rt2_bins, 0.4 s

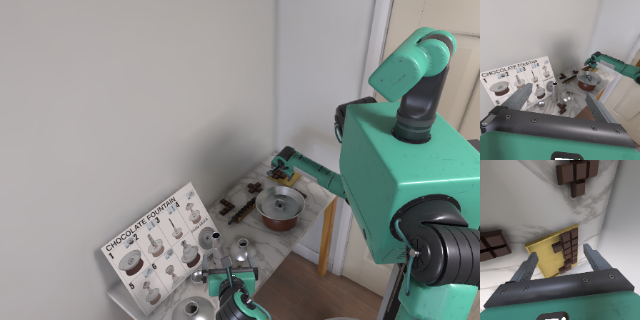R 223 -732 66, 3 -52 -86, 71 -59 38, 93. L 481 25 389, 10 -95 -29, -99 -7 -11, 110. Base. Camera 434 638 1163, -1 -81 -59, -100 5 -5

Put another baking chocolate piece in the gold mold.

0 105 157 129 169 56 133 40 128 128 128 128 128 128 0 128 128 128
